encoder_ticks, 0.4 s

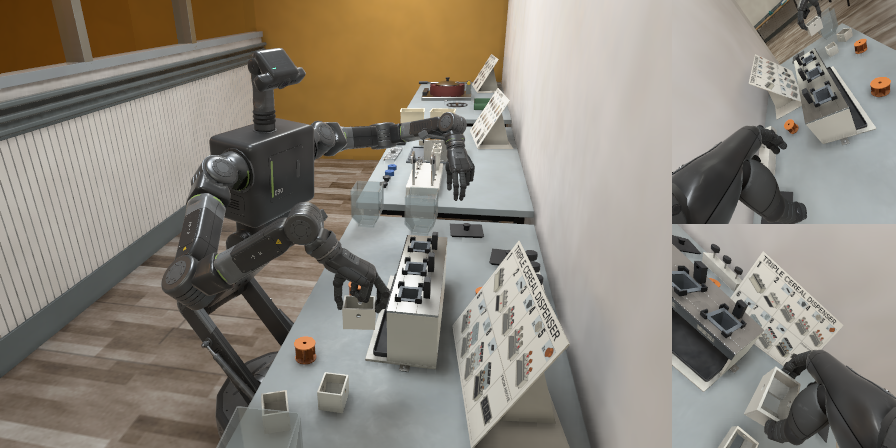R joints 49 51 -23 103 65 -84 0, 519 -296 234, 1 -1 -100, 88 48 0, 63, tips 15 8 124, 23 86 125, 6 86 125, -10 43 56, -22 42 50. L joints 42 77 -24 97 105 -76 -37, 438 402 252, 0 -2 -100, -64 77 -1, 79, tips 15 0 124, 23 -94 126, 6 -94 126, -9 -40 67, -22 -39 60. Torso joints 260. Base. Camera 1033 -1081 831, -54 74 -40, 82 57 -4
2605,2623,1781,3217,2793,1091,2053,63,15,8,124,23,86,125,6,86,125,-10,43,56,-22,42,50,2530,2928,1773,3156,3240,1187,1632,79,15,0,124,23,-94,126,6,-94,126,-9,-40,67,-22,-39,60,260,0,0,2048

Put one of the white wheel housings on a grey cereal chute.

2697,2551,1746,3284,2883,996,2032,48,16,23,123,23,79,125,6,79,124,-11,43,56,-21,41,51,2530,2929,1773,3156,3241,1187,1632,80,15,1,124,23,-94,126,6,-94,126,-9,-40,67,-21,-39,59,260,0,0,2048
